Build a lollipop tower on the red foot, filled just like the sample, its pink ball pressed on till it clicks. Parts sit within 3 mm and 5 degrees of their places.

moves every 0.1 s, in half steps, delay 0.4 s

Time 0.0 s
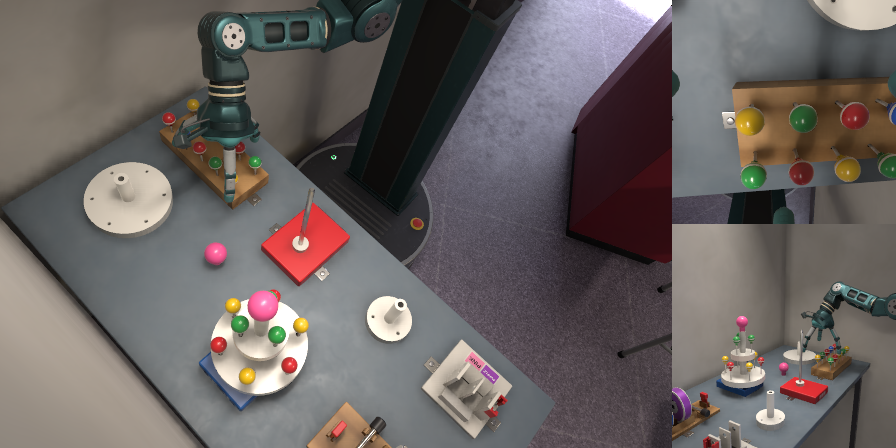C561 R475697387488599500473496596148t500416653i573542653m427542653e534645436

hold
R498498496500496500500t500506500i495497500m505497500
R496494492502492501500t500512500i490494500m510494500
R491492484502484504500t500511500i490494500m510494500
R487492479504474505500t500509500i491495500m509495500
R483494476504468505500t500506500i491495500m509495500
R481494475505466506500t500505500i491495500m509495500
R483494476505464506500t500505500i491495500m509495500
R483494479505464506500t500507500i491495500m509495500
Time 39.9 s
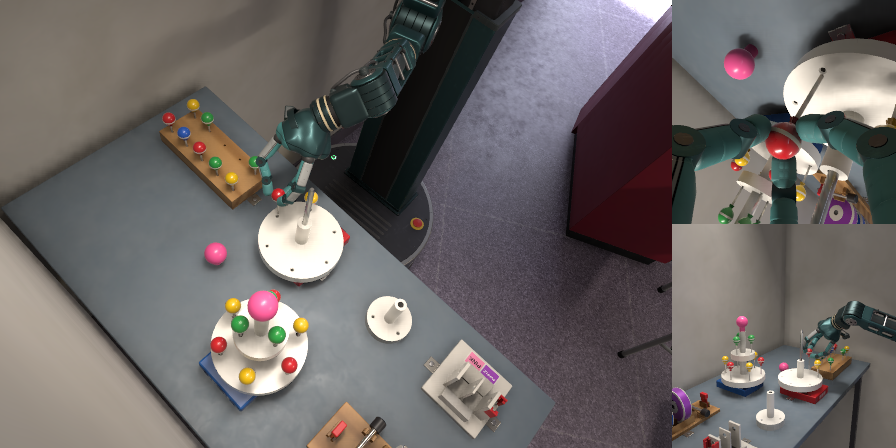C561 R503692366469579447594516469021t500481652i516509652m484509652e564662451

R501504503
R499504502
R500504500
R500504500
R500504500
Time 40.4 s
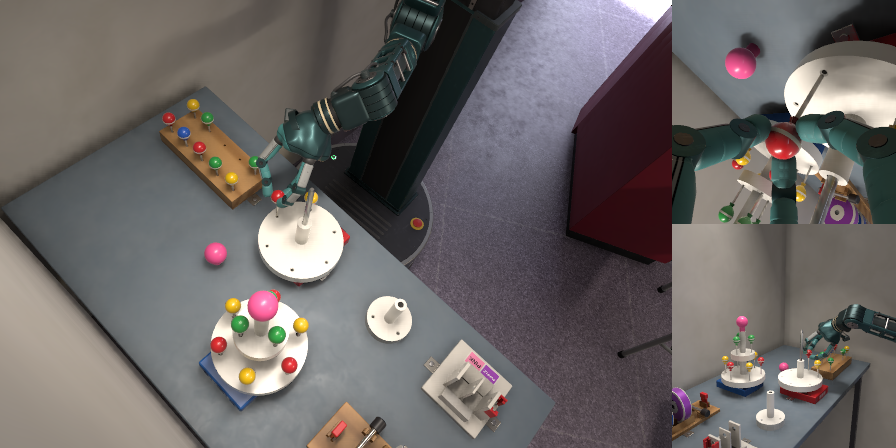C561 R503694366467577445593518469021t500481652i516509652m484509652e564662452

R500504500
R500510500
R500516500
R500514500
R500510500
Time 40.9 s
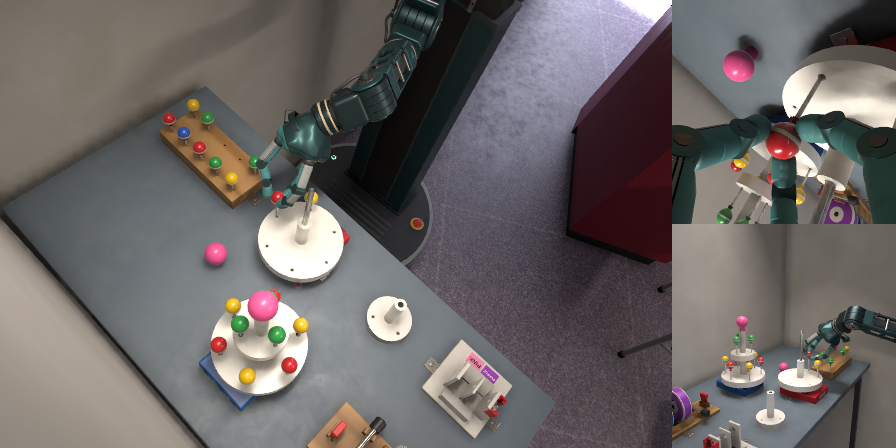C561 R503695366467577445593518469021t500481652i516509652m484509652e564662453

R500506500
Rt500509496i489493495m510493495
hold
R500500500
Rt500507497i492494496m508495496
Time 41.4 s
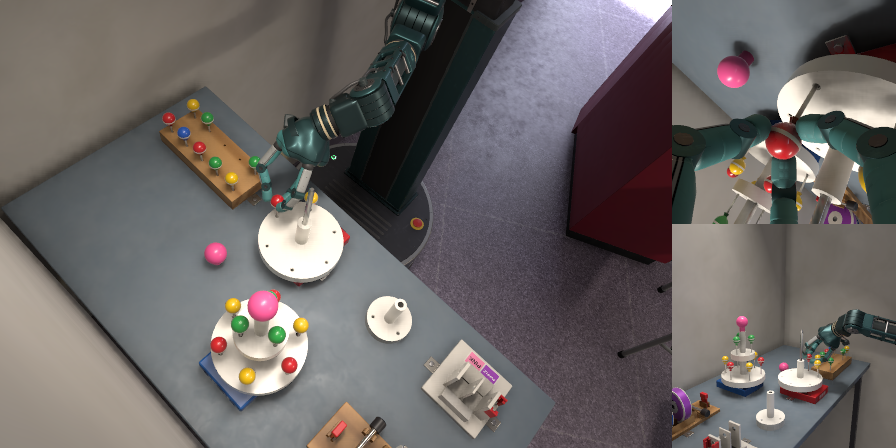C561 R503698366467577445593518469021t500481652i516509652m484509652e565662453

Rt500502499i497498499m503498499
Rt500499500i501500500m499500500
Rt500499500i501501500m499501500
Rt500498500i501501500m499501500
Rt500498500i502501500m498501500
Rt500495500i505503500m495503500
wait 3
R500498500i501500499
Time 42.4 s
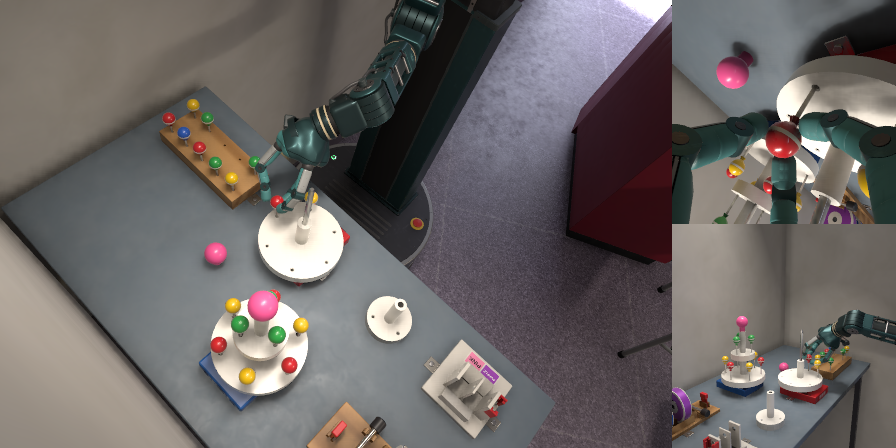C561 R503698366467577445593518469027t500477652i519511653m481511653e565662453

R504486508
R507472515
R506468519
R499470523502502501500
R482484529502504504500
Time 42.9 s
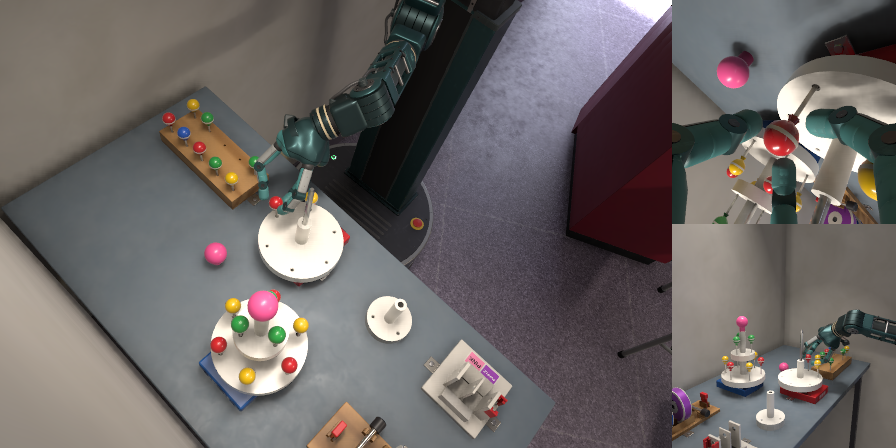C561 R503697367467577445593518469036t500474652i523513652m477513653e565662453

R461500536504506505500
R441508547509510508500
R430512556509514511500
R425516560512518511500
R422518561515520513500
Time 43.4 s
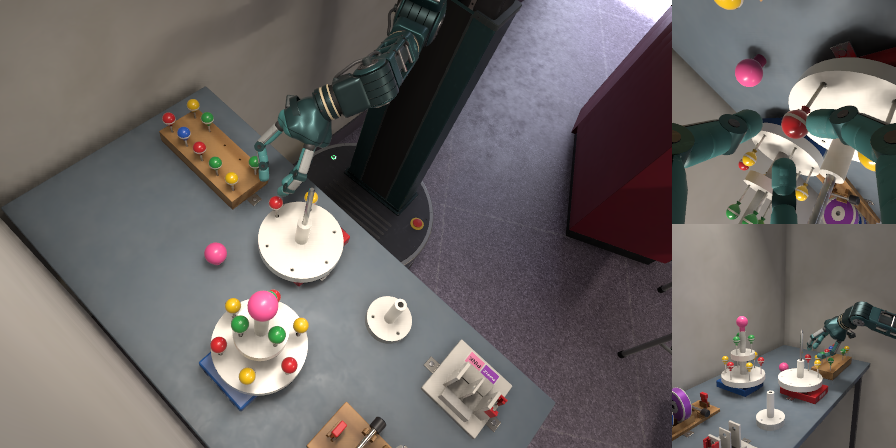C561 R500691374464577447592520467036t500474652i523513652m477513653e566662457

R421518560518522512500
R421518555519522511500
R431518548518520510500
R444516537515518506500
R461518522509512504500
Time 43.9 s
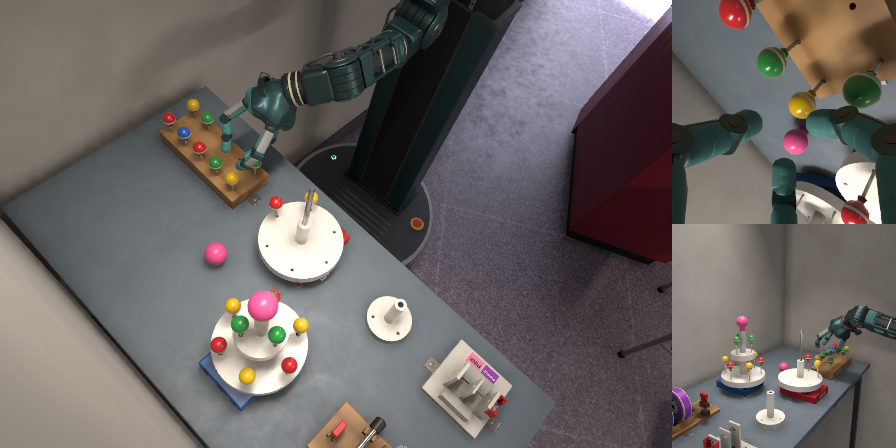C561 R479696391449578464583534456036t500474652i523513652m477513653e565662454

R476522510506506502500
R486526503
R489526498
R492526497
R492524497
